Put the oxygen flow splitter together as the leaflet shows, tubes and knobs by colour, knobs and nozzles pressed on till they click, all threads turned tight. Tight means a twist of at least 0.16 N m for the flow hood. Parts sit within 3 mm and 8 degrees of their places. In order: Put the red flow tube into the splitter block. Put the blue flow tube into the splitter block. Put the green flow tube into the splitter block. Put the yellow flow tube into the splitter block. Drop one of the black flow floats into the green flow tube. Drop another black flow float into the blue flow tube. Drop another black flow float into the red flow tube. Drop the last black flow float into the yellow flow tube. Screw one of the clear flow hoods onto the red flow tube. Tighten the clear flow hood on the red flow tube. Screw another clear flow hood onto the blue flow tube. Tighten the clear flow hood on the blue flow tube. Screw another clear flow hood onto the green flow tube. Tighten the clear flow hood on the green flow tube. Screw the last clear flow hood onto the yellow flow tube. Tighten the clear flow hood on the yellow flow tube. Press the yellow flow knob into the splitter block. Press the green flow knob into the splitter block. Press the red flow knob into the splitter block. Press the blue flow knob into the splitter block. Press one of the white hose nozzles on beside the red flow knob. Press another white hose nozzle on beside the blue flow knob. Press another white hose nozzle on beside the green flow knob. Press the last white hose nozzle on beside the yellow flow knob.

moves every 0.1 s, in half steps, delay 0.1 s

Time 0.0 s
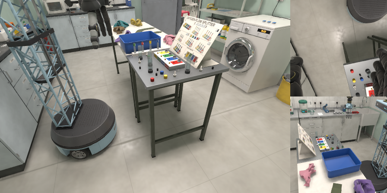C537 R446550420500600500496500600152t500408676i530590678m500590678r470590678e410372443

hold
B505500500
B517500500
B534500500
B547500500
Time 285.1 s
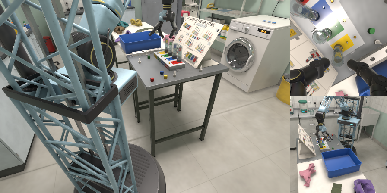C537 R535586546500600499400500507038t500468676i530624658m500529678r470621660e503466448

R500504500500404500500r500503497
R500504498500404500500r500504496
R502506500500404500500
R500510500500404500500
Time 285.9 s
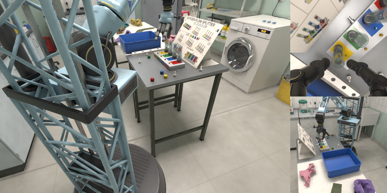C537 R535589546500600499467499406030t500472676i530624658m500525678r470620661e517472443

Rt500505500m500496500e511506494
Rt500503499m500495498r500504496
Rt500508497i500497503m500487495r500501499
Rt500513495i500493506m500480492r500497503
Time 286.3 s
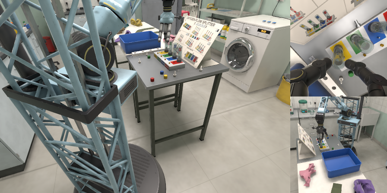C537 R535590546500600499470499405026t500473676i530624658m500523678r470620661e519473442

Rt500513495i500490508r500494505
R500500500500506500500t500516495i500491507m500476491r500493505
R500500500500536500500t500518494i500492506m500474490r500493505
R498500500500568500500i500492505m500473489
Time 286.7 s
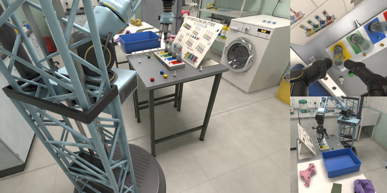C537 R535590546500600499467499406024t500474675i530614666m500522677r470612667e518473443

R498500500500590500500i500493504r500494504
R498500500500596500500i500495503
R500500500500598500500t500518493i500493504
R500500500500598500500
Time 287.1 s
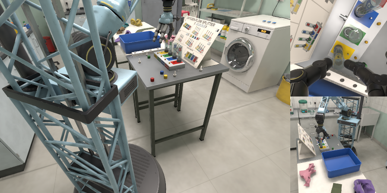C537 R535590546500600500413499451023t500475675i530605672m500522677r470606671e511469445

R498500500500598500500
R498500498500598500500i500496502r500499501
R500500498500598500500
R498500500500598500500
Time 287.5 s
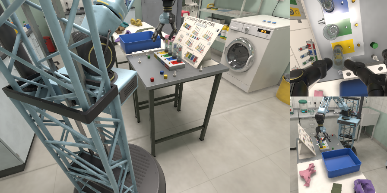C537 R535590546499600500402499518023t500475675i530599675m500522677r470606672e504467448

R498500500500596500500i500498501r500502498
R498500498498596500500
R498500498498598500500
R498500500500598498500i500498500r500496502
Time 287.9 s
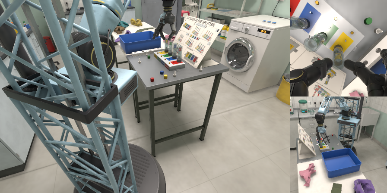C537 R535590546499600500436500577023t500475675i530598675m500522677r470607670e497466452

R498500498500598498500r500493504
R498500498500596500500
R498500500500596500500i500499501r500495502
R498500498500598500500
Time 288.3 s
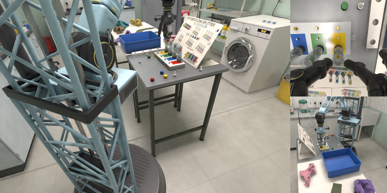C537 R535590546500600500491500600023t500475675i530596676m500522677r470601674e490465455

R498500498498598500500r500497501
R498500498498598500500i500499500r500496502
R498500500500596500500
R496500501500596500500
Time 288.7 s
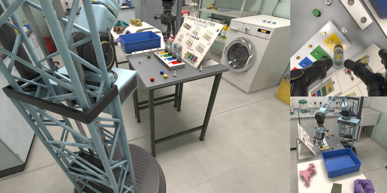C537 R535590546500600499557501582023t500475675i530594677m500522677r470596676e484465459

R498500500500598500500
R498500500500598500500
R498500498500598500500
R498500500500598500500
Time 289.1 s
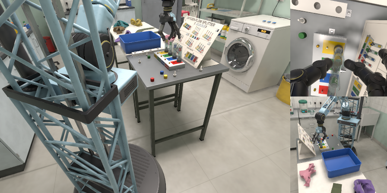C537 R536590546500600500596500526023t500475675i530594676m500522677r470595677e477466462

R498500500498598500500
R498500500498596500500
R498500500500596500500
R498500500500596500500
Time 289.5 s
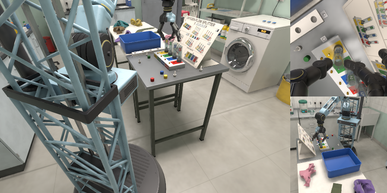C537 R536590546500600499591500459023t500475675i530594676m500522677r470595677e470469466

R498500500500598500500e461516522
R498500500500598500500
R498500500500596500500
R498500500500588500500
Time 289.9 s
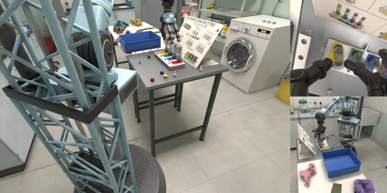C537 R535590546500600499543500410023t500475675i530594676m500522677r470595677e463472471

R498500500500568500500
R498500500500548500500
R498500500500536500500
R498500500500534500500
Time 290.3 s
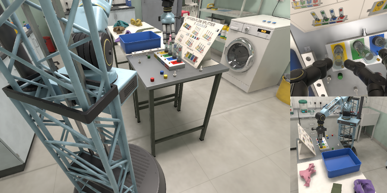C537 R535590546500600499500499400023t500475675i530594676m500522677r470595677e459474473

R498500500500534500500
R498500500500534500500
R498500500500526500500
R500500500500490500500
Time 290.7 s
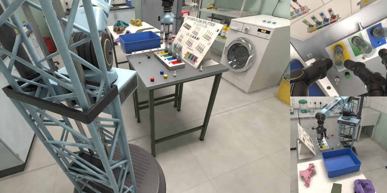C537 R535590546500600499476499403024t500475675i530594676m500522677r470595677e457475474

R500500500500482500500
hold
R500500500
hold
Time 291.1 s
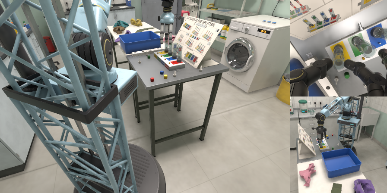C537 R535590546500600499484499401025t500474675i530594676m500523678r470595677e458475474

Rt500511496m500483494
R500498500t500502499m500497499
Rt500499500m500501500
hold
Rt500499500
Rt500499500m500500499
R500494500t500496500m500503500
R500480500t500492500i500514493m500508500r500514493
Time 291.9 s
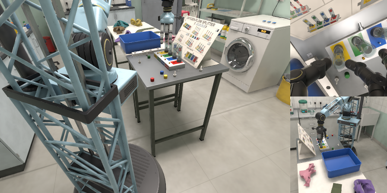C537 R535590546500600499483499401030t500472675i530594676m500525677r470595677e458475474

R499460494500498500500t500497500i500515492m500504500r500516491
R499434480500492502500t500500501i500517490m500501500r500517490
R497424456501484504500t500502500i500515490r500514490
R494438424499470506500i500513491r500513490
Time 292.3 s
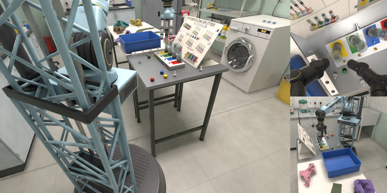C537 R535577540499600500491500400036t500469676i530616664m500529678r470615664e457467468

R488468401497460509500i500510492r500510492
R486496391496456511500i500506495r500507495
R486514389496456511500
R486526389495456509500i500502498r500501499
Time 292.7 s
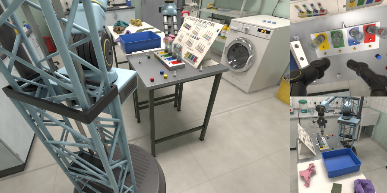C537 R532576521493600497518499402035t500470676i530624658m500528678r470624657e459455454

R486532389493456509500
R486536391493456509500r500502498
R489540394493458507500
R487542395493458507500r500504496
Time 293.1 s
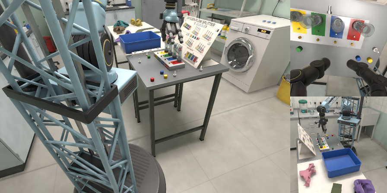C537 R529583499489599492548498412035t500470676i530624657m500528678r470622659e462448445

R485544397491458508500
R487546397491458506500
R488550399491460506500r500504496
R488552399491460506500r500503497
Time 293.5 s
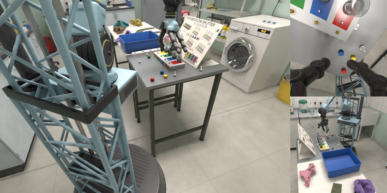C537 R526594475489598482574496433035t500470676i530624657m500528678r470622660e465446440

R487558405490462504500
R488564411492464503500
R488566427492470501500
R495560454496482501500r500503497
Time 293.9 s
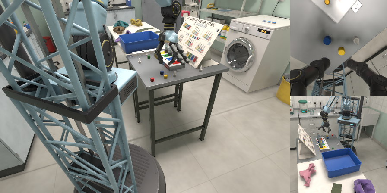C537 R524605459491597476587496451035t500470676i530624657m500528678r470621660e469447441

R496544478498492500500
R499526492
R500510500r500503497
hold
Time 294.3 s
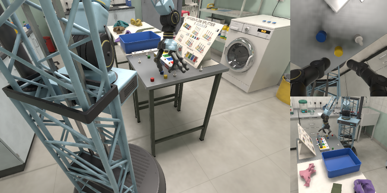C537 R524611457492596475589496454035t500470676i530624657m500528678r470619662e471449444

R500500500
Rr500503497
hold
Rr500503497
R502508500r500503497
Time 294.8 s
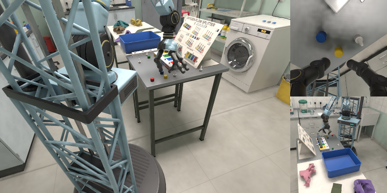C537 R524611456492596475589495454035t500470676i530624657m500528678r470617663e471449444

R502518500500498498500
R502530500
R502536500r500509492
R502532500t500504500m500497500
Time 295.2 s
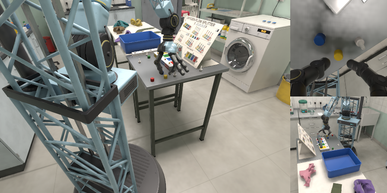C537 R524617456493596474589495455035t500470676i530624657m500528678r470616664e473453448

R500524500t500507500m500493500
R500512502t500510500m500490500
R500506500500500500500t500511500m500489500
Rt500504499i500499501m500494498r500504497
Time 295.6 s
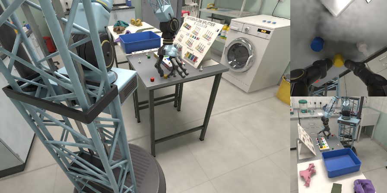C537 R524620457493596474589495455020t500477676i530624657m500521678r470620661e474455450

Rt500511496i500494505m500483493r500501499
Rt500519491i500493506m500470485r500497503
R500502500t500522490i500492506m500467484r500492506
Rt500523490i500492506m500466483r500492506
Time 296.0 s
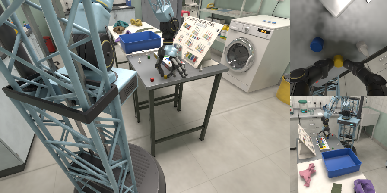C537 R524620456493596474589495455017t500479675i530617663m500519677r470616664e474455450

Rt500522491i500492506r500492506
R500498500i500492505r500492505
R500488500i500492505r500492505
R498472500i500492505r500492505
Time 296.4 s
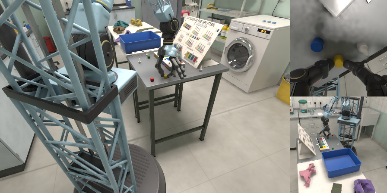C537 R524619457493596474589495455017t500479675i530607670m500519677r470607670e474454450

R487446510500492500500i500492505r500492505
R475426522500482500500i500492505r500492504
R456420542500468500500i500493504r500495502
R442430558498454500500r500497501
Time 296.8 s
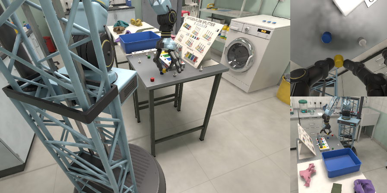C537 R520607461496596474594495465017t500479675i530599675m500519677r470599675e465446442

R435446573498440500500i500498501r500496502
R434460583498432500500
R442472590498428500500
R450480593498424500500
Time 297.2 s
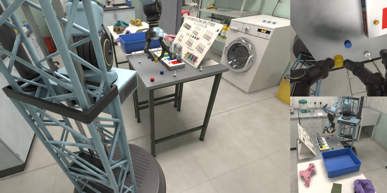C537 R508597477508596474599494510017t500479675i530597676m500519677r470595676e455442437

R461484597500420500500
R471488598500420502500
R484494600500418502500
R496498600500418500500
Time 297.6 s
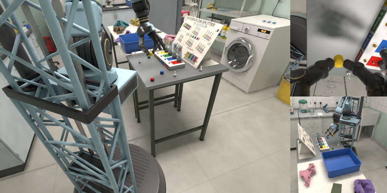C537 R502595500521596483573496568017t500479675i530597676m500519677r470595677e452444439

R508500600502416500500
R520500598502418502500
R536504596502420502500
R545508592502422500500
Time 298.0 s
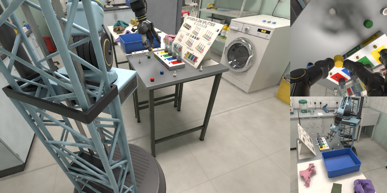C537 R505595518526596495531497595017t500479675i530597676m500519677r470595677e457447444

R555512588502424500500
R562516585502428502500
R573524577502434502500
R574534567504440501500
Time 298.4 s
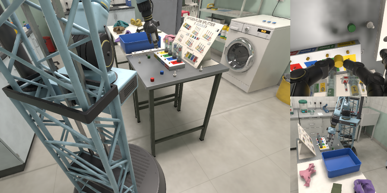C537 R517599535524597508480497598017t500479675i530597676m500519677r470595677e471453450

R558540547504458499500
R537540526504476499500
R516530510
R507518503
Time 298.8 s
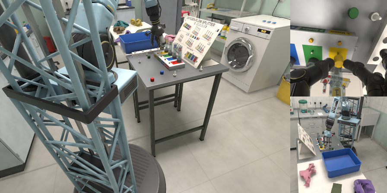C537 R524606543522597514459496591017t500479675i530597676m500519677r470595677e481460454

hold
hold
hold
R502502498
R502506498
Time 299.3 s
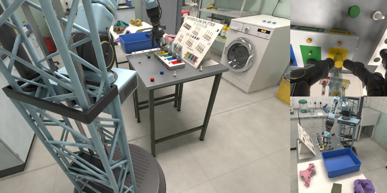C537 R525607543522596515460495591017t500479675i530597676m500519677r470595677e481460454

R504508497
R502510500
R502512500
R500512500
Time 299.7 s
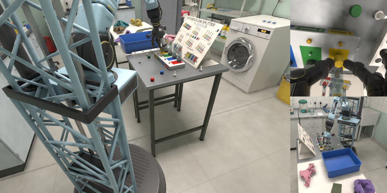C537 R525609542522596515460495592017t500479675i530597676m500519677r470595677e481461455

R500512500
R500510500
R500512500
R502510500
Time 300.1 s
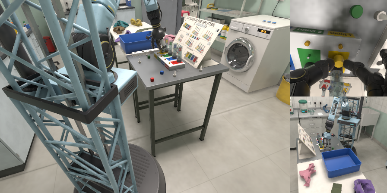C537 R525611543522596515460495592017t500479675i530597676m500519677r470595677e482462456

R502512500
R500514500
R500518500
R500522500
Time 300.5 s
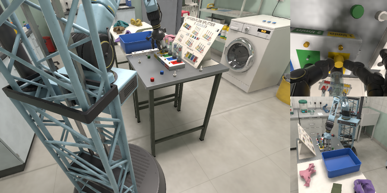C537 R525612542522596515460495592016t500479675i530597676m500519677r470595677e482462457

R500526500
R502528500
R502530500
R500502502
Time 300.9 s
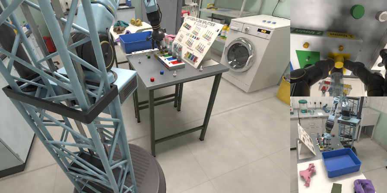C537 R525612542523596515460495592016t500480674i530597676m500520676r470595677e481463457

hold
hold
hold
hold
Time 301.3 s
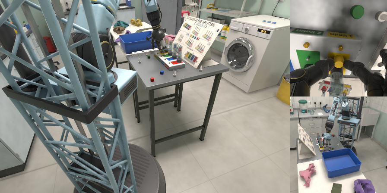C537 R525612542522596515460495592017t500479675i530597676m500520677r470595677e482462457

hold
R502504500
R502502500
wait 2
R502504500t500511496m500482494
Rt500501500m500499500
Rt500499500m500501500
hold
Rt500499500
Rt500499500m500500499
